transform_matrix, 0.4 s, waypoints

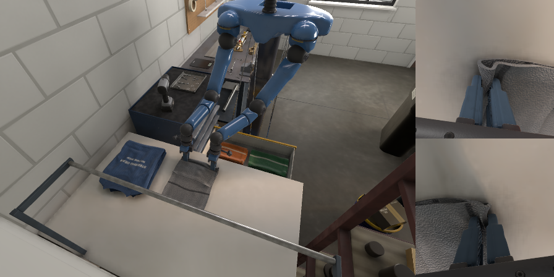R 669 -214 837, 21 2 -98, -97 -12 -21, 12. L 649 -27 837, 21 2 -98, 97 12 21, 12. Base. Camera 1305 305 1902, -59 -33 -74, -47 88 -2
right matrix: 0.123 -0.969 0.213 0.669 -0.992 -0.121 0.023 -0.214 0.003 -0.214 -0.977 0.837; gripper: 0.012
left matrix: -0.120 0.970 0.210 0.649 0.993 0.118 0.023 -0.027 -0.003 0.211 -0.977 0.837; gripper: 0.012
base: 0.000 0.000 0.000

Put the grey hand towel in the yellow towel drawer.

right matrix: 0.120 -0.972 0.204 0.673 -0.993 -0.118 0.024 -0.213 0.001 -0.205 -0.979 0.833; gripper: 0.006
left matrix: -0.125 0.970 0.208 0.653 0.992 0.122 0.028 -0.026 0.002 0.210 -0.978 0.832; gripper: 0.007
